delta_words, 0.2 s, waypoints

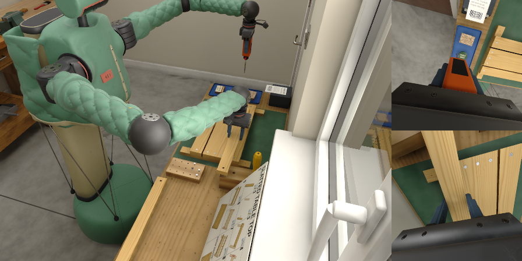R 175 896 1041, 0 100 0, -95 0 32, 43. L 278 738 1584, 2 100 -1, -32 0 -95, 42. Base. Camera 1009, 0 64 77, 100 0 0

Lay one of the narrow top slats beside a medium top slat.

R right 40 away 39 tipaway 0 close 10 L up 1 close 10 B500500500
